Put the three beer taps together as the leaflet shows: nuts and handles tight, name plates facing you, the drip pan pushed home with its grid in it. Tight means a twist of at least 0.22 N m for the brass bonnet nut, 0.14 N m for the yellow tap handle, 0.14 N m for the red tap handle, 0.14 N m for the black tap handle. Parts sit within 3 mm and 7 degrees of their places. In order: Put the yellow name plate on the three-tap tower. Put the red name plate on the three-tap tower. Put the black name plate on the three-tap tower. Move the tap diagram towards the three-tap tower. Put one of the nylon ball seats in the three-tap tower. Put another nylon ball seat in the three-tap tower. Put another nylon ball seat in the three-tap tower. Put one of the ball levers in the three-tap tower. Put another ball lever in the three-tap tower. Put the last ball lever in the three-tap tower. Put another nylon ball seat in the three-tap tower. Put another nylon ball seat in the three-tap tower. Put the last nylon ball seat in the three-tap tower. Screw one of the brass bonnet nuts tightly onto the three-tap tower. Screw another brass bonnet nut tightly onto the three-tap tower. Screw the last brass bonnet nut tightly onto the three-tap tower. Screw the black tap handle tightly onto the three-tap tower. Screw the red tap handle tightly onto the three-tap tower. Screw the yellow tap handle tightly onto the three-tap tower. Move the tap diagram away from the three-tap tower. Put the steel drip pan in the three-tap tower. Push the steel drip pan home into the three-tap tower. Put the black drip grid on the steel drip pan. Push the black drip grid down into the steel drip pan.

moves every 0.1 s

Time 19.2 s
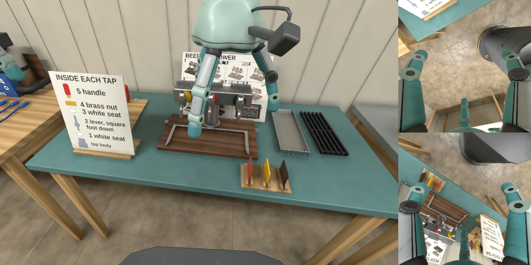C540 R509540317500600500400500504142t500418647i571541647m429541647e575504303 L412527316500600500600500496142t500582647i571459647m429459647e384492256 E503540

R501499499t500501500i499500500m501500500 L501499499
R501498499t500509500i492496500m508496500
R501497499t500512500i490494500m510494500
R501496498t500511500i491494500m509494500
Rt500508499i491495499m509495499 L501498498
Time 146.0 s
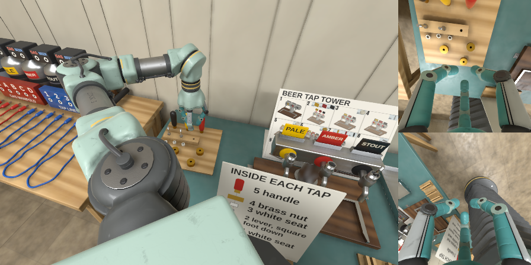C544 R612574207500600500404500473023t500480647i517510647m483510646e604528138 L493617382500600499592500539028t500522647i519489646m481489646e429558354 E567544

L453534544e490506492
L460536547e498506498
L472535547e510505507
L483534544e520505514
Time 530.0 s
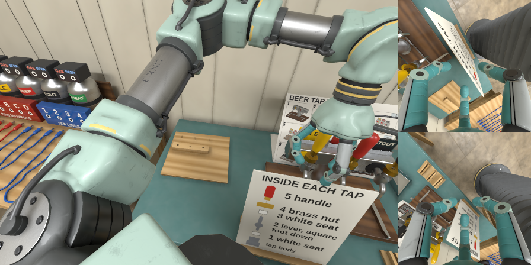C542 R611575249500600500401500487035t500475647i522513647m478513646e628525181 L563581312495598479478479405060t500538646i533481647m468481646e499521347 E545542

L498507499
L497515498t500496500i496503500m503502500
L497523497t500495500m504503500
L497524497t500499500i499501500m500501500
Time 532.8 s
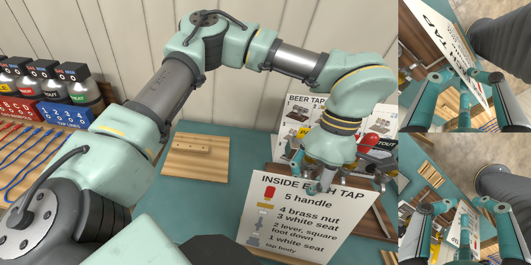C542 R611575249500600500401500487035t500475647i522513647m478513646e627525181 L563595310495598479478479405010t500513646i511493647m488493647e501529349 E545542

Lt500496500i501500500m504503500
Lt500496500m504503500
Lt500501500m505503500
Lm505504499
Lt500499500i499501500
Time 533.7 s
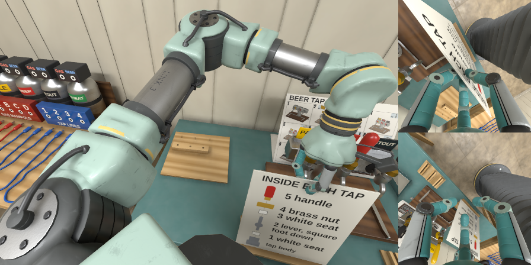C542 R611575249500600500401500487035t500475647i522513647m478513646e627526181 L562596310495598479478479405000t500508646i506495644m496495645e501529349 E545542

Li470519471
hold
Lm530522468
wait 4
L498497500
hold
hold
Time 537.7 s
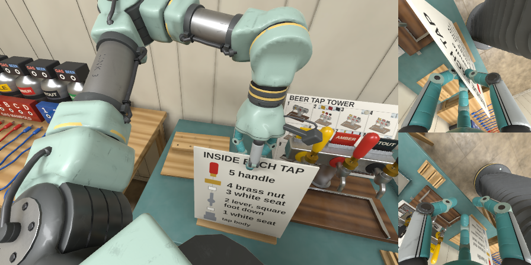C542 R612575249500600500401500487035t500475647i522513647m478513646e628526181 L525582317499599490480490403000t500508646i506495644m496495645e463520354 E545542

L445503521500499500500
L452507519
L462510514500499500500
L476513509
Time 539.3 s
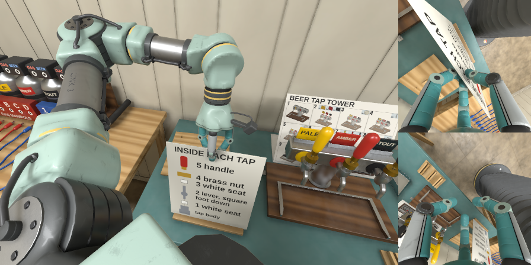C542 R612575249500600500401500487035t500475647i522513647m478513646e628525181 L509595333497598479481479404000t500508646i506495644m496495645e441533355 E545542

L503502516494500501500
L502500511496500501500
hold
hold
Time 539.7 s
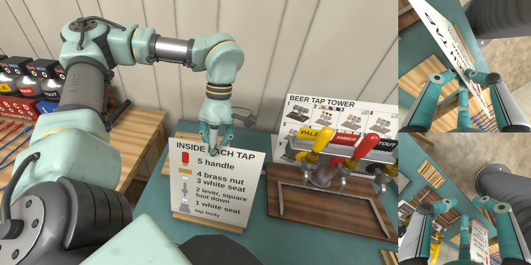C542 R612575249500600500401500487035t500475647i522513647m478513646e628525181 L509595337496596474482473405000t500508646i506495644m497495645e441534355 E545542

hold
hold
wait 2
L501498498
hold
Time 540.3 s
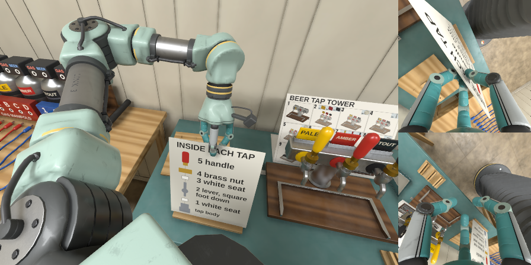C542 R612575249500600500401500487035t500475647i522513647m478513646e628525181 L510595337496596474482473405000t500508646i506495644m497495645e442534355 E545542

hold
hold
L500498498499500500500
hold
hold
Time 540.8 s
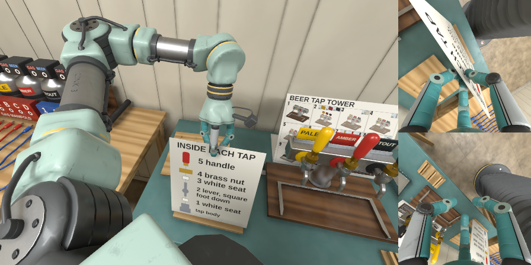C542 R612575249500600500401500487035t500475647i522513647m478513646e628525181 L510595337496596473482473405000t500508646i506495644m497495645e442534355 E545542

L499499499500500500500t500484491i483511488m518512486
Lt500501500i499500500m501500500
Lt500502500i501499500m499499500
Lt500502500i502499500m498499500
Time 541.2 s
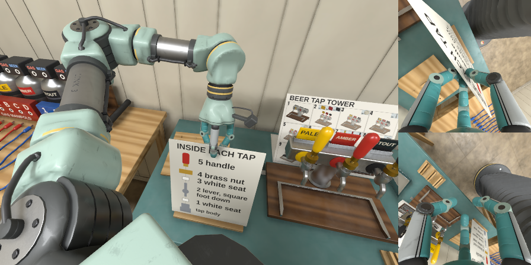C542 R612575249500600500401500487035t500475647i522513647m478513646e628526181 L510595337496596473482473405003t500511647i508494645m495494646e442534355 E545542

Lt500502499i503498499m497498499
Lt500507499i507496500m491496499
Lt500518499i515492501m483492500
L500498499t500520500i518491502m480491501
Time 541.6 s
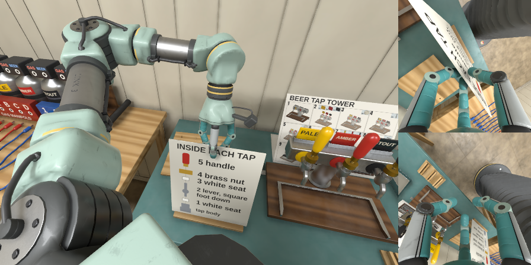C542 R612575249500600500401500487035t500475647i522513647m478513646e628526181 L510595337496596473482473406019t500519646i514490645m487490645e442534355 E545542

Lt500514501
Lm491496501
hold
hold
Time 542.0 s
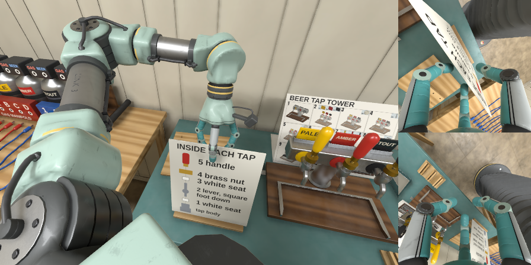C542 R612575249500600500401500487035t500475647i522513647m478513646e628526181 L510595337496596473482473406049t500533647i528483646m472483647e442534355 E545542

L499493501m499500500
L500483504
L501472506501500500500
L501464507502500500500
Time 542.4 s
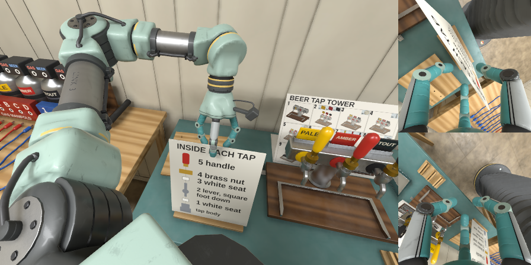C542 R612575249500600500401500487035t500475647i522513647m478513646e628525181 L510590338496596474482473405050t500533647i528483646m472483647e442532355 E545542

L501456506507500499500
L500449503514500498500
L499447500520500497500e499464487
L499451497521500496500
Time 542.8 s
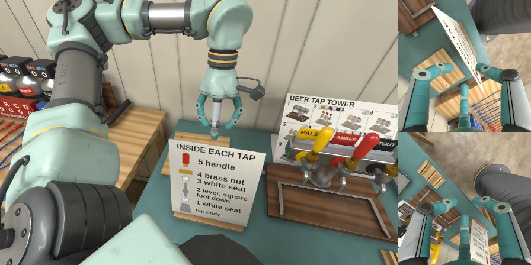C542 R612575249500600500401500487035t500475647i522513647m478513646e628525181 L510575340498599488481488403050t500533647i528483646m472483647e442524352 E545542

L499463497517500497500
L499478498510500498500
hold
L499497500502500500500
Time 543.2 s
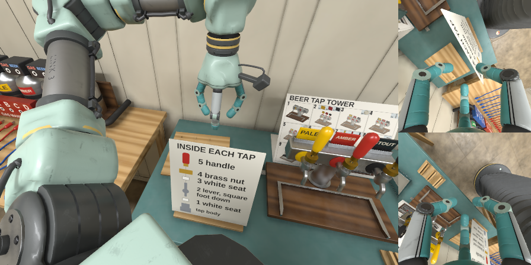C542 R612575249500600500401500487035t500475647i522513647m478513646e628526181 L510568340500600499481499402050t500533647i528483646m472483647e441517350 E545542

hold
L499499499
L498499500500498500500
L492499507500491500500
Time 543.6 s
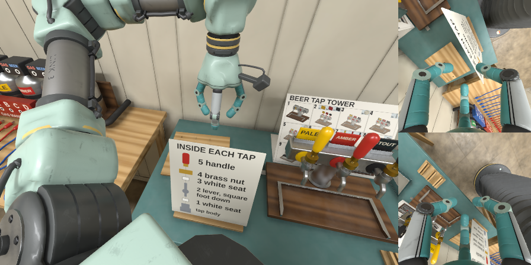C542 R612575249500600500401500487035t500475647i522513647m478513646e628525181 L510568340500600500482500402050t500533647i528483646m472483647e441517349 E545542

L484501516500482500500
L476502525500473500500
L471503529500467500500
L472503529500468500500
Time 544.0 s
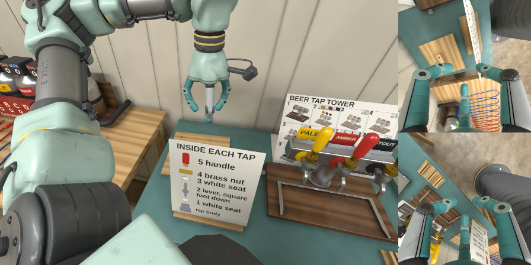C542 R612575249500600500401500487035t500475647i522513647m478513646e628525181 L503569348500600500510500401050t500533647i528483646m472483647e435521349 E545542

L475502525500473500500
L484501516500482500500
L491500508
hold
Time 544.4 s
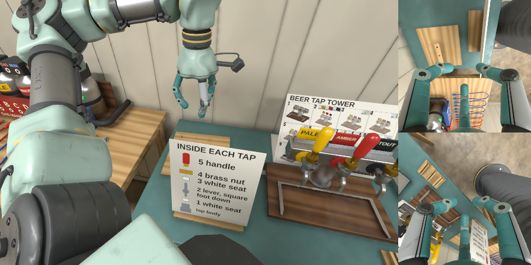C542 R612575249500600500401500487035t500475647i522513647m478513646e628525181 L498570354500600499530499405050t500533647i528483646m472483647e429524348 E545542

hold
hold
hold
B500499502
B500495506
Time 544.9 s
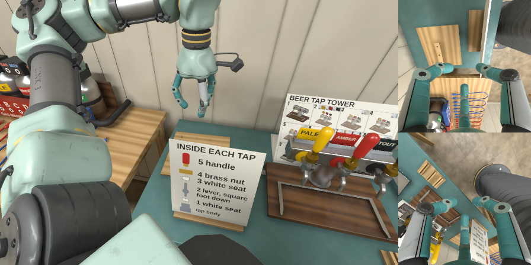C542 R612575249500600500401500487035t500475647i522513647m478513646e628525181 L498570354500600500530500405050t500533647i528483646m472483647e429524348 E545542

B499488512
B499481518
B499474524
B500467531
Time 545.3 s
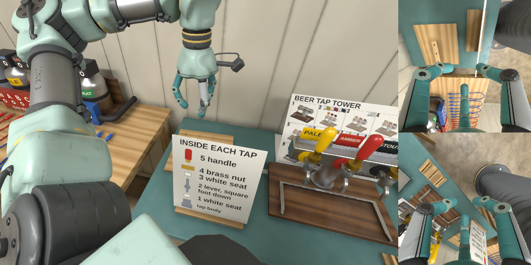C542 R612575249500600500401500487035t500475647i522513647m478513646e630526180 L499570353500600499530499405050t500533647i528483646m472483647e430524345 E545542

B500461537
B500456543
B500451548
B500446553
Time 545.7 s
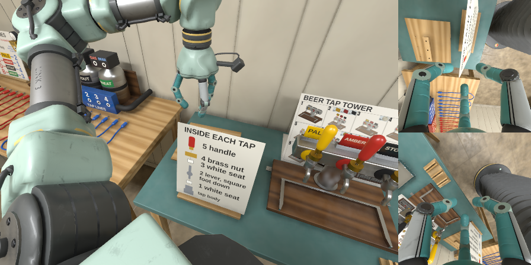C542 R612575249500600500401500487035t500475647i522513647m478513646e628526181 L498570354500600500530500405050t500533647i528483646m472483647e430524348 E545542

B501441557
B501437561
B501434564
B501431567
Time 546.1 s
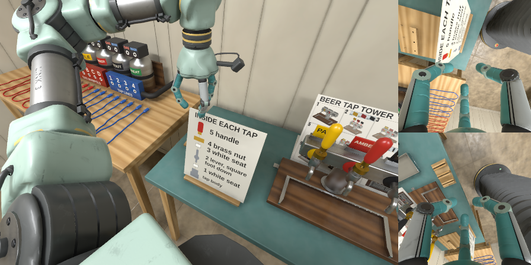C542 R612575249500600500401500487035t500475647i522513647m478513646e629526181 L499570354500600500530500405050t500533647i528483646m472483647e430524348 E545542

B502428569
B502426571
B502425573
B502425574
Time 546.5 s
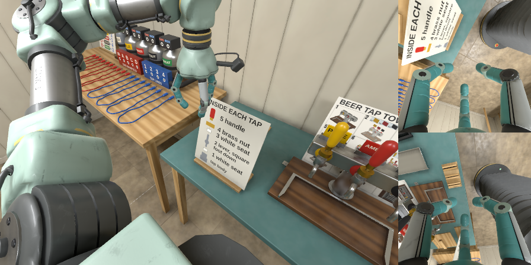C542 R612575249500600500401500487035t500475647i522513647m478513646e629526181 L498570354500600500530500405050t500533647i528483646m472483647e430524348 E545542

B502425573
B502425572
B502426571
B501429570
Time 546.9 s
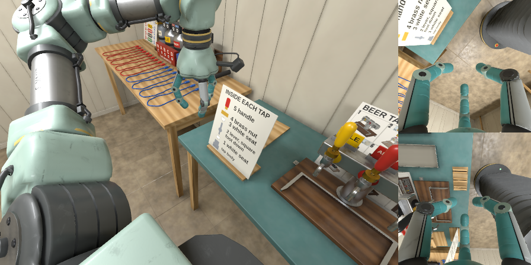C542 R612575249500600500401500487035t500475647i522513647m478513646e628526182 L498570354500600500530500405050t500533647i528483646m472483647e430524348 E545542

B501431567
B501434564
B501437561
B501442557
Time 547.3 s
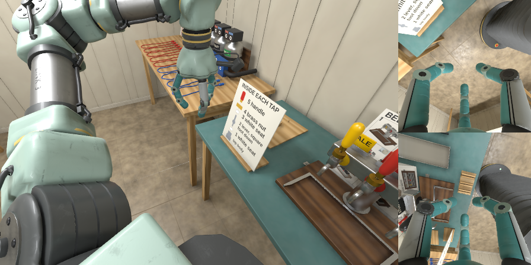C542 R612575249500600500401500487035t500475647i522513647m478513646e628526182 L498570354500600500530500405050t500533647i528483646m472483647e429524349 E545542

B501446552
B500451547
B500456543
B500462537
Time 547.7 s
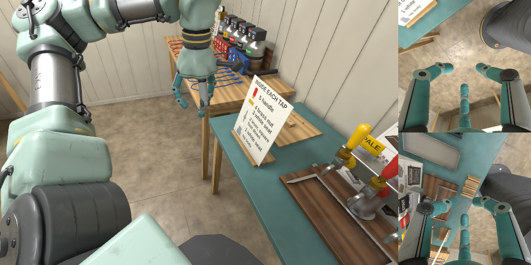C542 R612575249500600500401500487035t500475647i522513647m478513646e628526182 L498570354500600500530500405050t500533647i528483646m472483647e429524348 E545542

B500469531
B499475524
B499481518
B499488512
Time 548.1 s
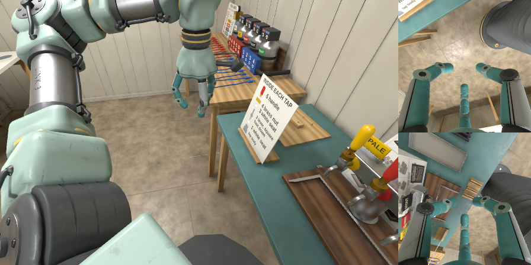C542 R612575249500600500401500487035t500475647i522513647m478513646e628525182 L498570354500600500530500405050t500533647i528483646m472483647e429524348 E545542

B500495506
hold
hold
hold
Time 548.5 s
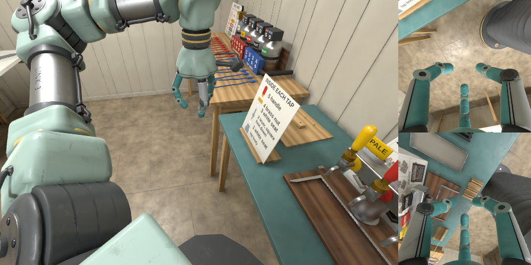C542 R612575249500600500401500487035t500475647i522513647m478513646e628525181 L498570354500600500530500405050t500533647i528483646m472483647e429524348 E545542

hold
hold
hold
E486503
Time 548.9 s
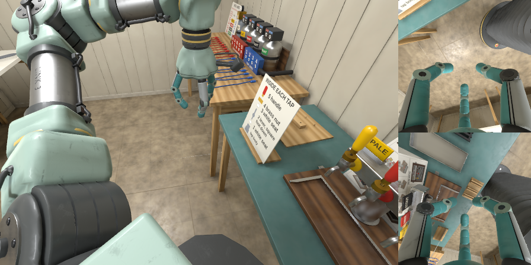C542 R612575249500600500401500487035t500475647i522513647m478513646e628525181 L498570354500600500530500405050t500533647i528483646m472483647e429524348 E545542

E460508
E425514
E392521
E366525
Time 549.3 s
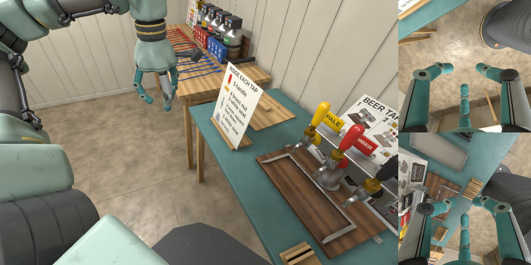C545 R604574275500600500407500464035t500475647i522513647m478513646e636524213 L469569350500600500552500414050t500533647i528483646m472483647e403523328 E531545

E352528
E351528
E363526
E388521
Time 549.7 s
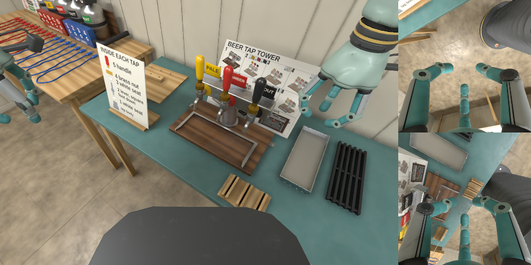C551 R559572327500600500444500417035t500475647i522513647m478513646e620522294 L405567312500600500591500459050t500533647i528483646m472483647e364521256 E496551

E423515
hold
hold
hold
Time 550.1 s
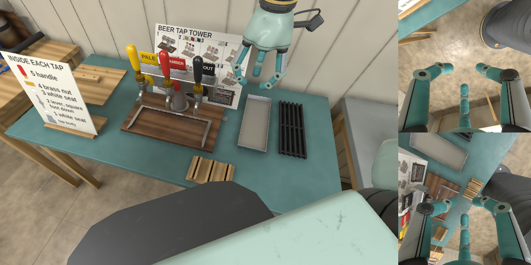C554 R532571340500600500467500406035t500475647i522513647m478513646e600521324 L388566285500600500599500484050t500533647i528483646m472483647e362520221 E482554

hold
hold
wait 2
R506508507500506500500
R511519515500512500500
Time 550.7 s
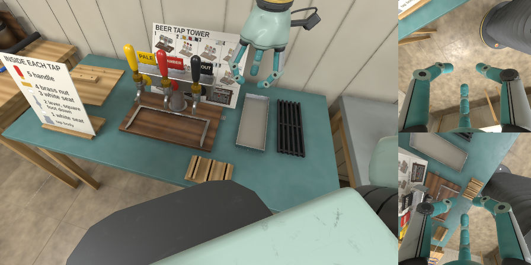C554 R531571340500600500468500405035t500475647i522513647m478513646e599521325 L387566284500600500599500485050t500533647i528483646m472483647e362520219 E481554

R518532525500522500500
R523541532500530500500
R525546536500535500500
R526549537500538500500
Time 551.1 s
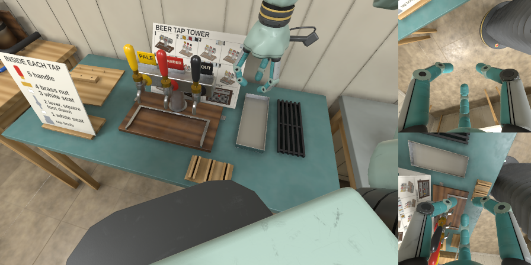C554 R537582350500600500443500418035t500475647i522513647m478513646e603529325 L387566284500600500599500485050t500533647i528483646m472483647e362520219 E481554

R526549537500538500500
R526550536500539500500
R525550536501538500500
R525551535501538500500
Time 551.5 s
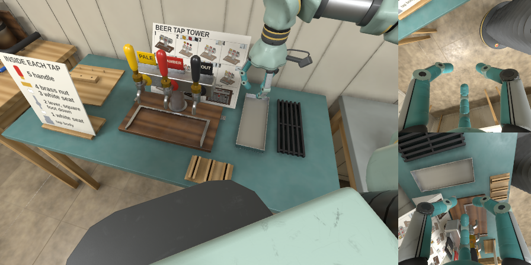C554 R544598362500600499414499449035t500475647i522513647m478513646e605539325 L387566284500600500599500485050t500533647i528483646m472483647e362520219 E481554

R525552535501538500500
R524553534501538500500
R523554533501538500500
R521554531501538499500
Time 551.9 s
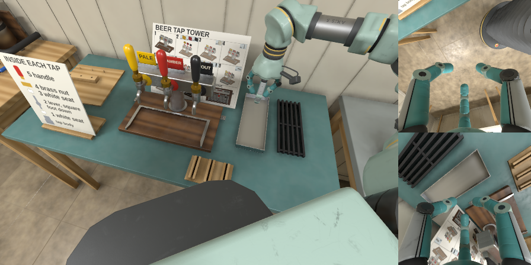C554 R552615373500600500401500488035t500475647i522513647m478513646e605548326 L387566284500600500599500485050t500533647i528483646m472483647e362520219 E481554

R519555526500535499500e488527508
R515554521500531500500
R510548513501521500500
R506538507
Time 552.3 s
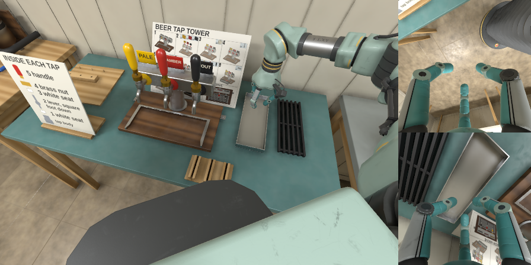C554 R557632381500600499403500523035t500475647i522513647m478513646e601556328 L387565284500600500599500485050t500533647i528483646m472483647e362519219 E481554

R502523502501504500500
R501511500
hold
hold
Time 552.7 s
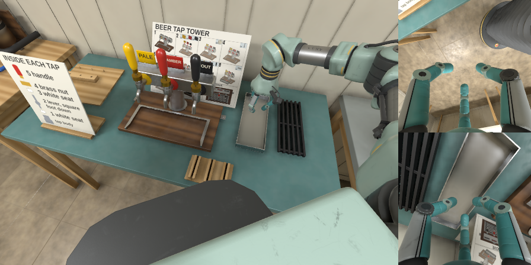C554 R557638381500600500404500527035t500475647i522513647m478513646e600559329 L387565284500600500599500485050t500533647i528483646m472483647e362519219 E481554

hold
hold
hold
hold
R499498499
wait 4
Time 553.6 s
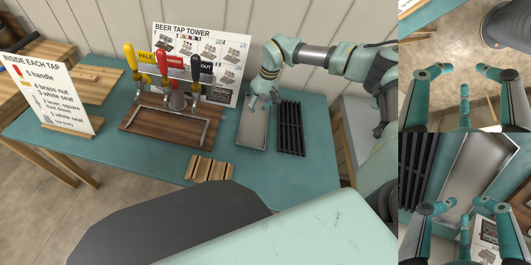C554 R557638381500600500404500526035t500475647i522513647m478513646e600559329 L387565284500600500599500485050t500533647i528483646m472483647e362519219 E481554

Rt500495501i504502501m496502501
Rt500474504i522513504m478513504
Rt500445498i549528498m451528498
Rt500431485i560535487m438536486
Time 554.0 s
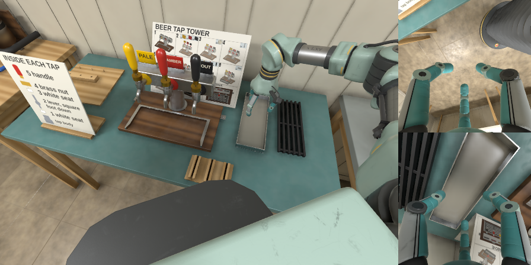C554 R557638382500600500404500526106t500437650i552530651m448530650e600559329 L387565284500600500599500485050t500533647i528483646m472483647e362519219 E481554

Rt500444480i554531478m446531478
Rt500467481i533519480
Rt500485489
hold
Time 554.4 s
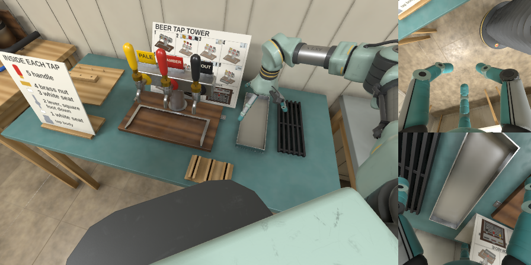C554 R557638382500600500404500526142t500393631i595555630m405555630e600559329 L387565284500600500599500485050t500533647i528483646m472483647e362519219 E481554

Rt500496495
Rt500500498
R500500499t500503501i498499501m502499501
R497508500t500510508i489494507m510494507
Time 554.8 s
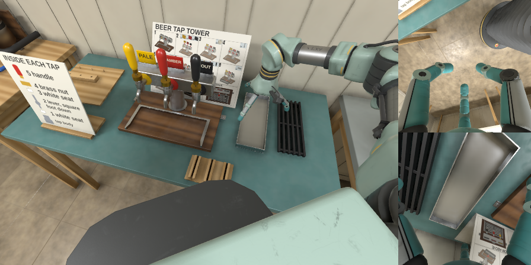C554 R557638382500600500404500526142t500393628i594555630m406555630e600559329 L387565284500600500599500485050t500533647i528483646m472483647e362519219 E481554

R494519501t500512510i489493508m511493508
R491528501t500511509i490494507m510494507
R490532502t500503501i497498502m504498502
R491530501t500501501i498499502m502499502
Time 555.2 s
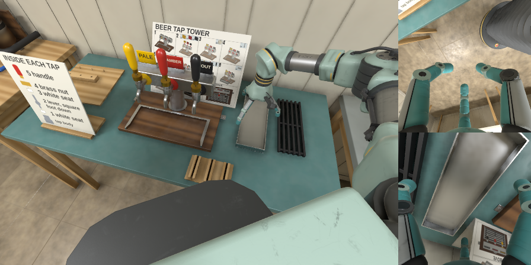C554 R555646382500600500404500527142t500404637i584548637m416548637e597563330 L387565284500600500599500485050t500533647i528483646m472483647e362519219 E481554

R495525500t500502501i496498503m504498503
R498520499t500508505i488493507m512493507
R500518499t500500501i499499501m501499501
R500517499t500499500i502501499
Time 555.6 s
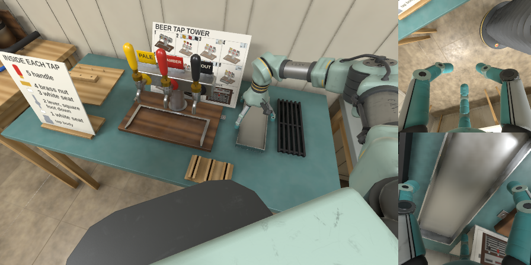C554 R554654383500600500404500527142t500407640i578545641m422545641e594568331 L387565284500600500599500485050t500533647i528483646m472483647e362519219 E481554

R500517499
R500512499
Rm499501499
hold
